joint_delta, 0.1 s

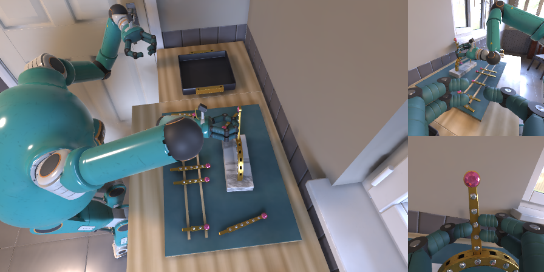R joints 136 54 -127 129 21 -112 -149, 585 -241 183, 89 -46 1, -44 -84 30, 7, tips 0 -14 130, 12 10 131, -12 11 131. L joints 51 43 25 121 -67 87 -115, 421 162 250, 13 -97 -22, -99 -12 -4, 18, tips 0 18 130, 12 -17 130, -12 -17 130. Torso joints 397. Base. Camera 264 -666 853, 24 53 -81, 90 -44 -2

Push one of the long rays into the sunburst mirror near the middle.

R497499498499497500502493t500502499i500498499m500498499 L500500500500500500500499t500500500i500501500m500501500
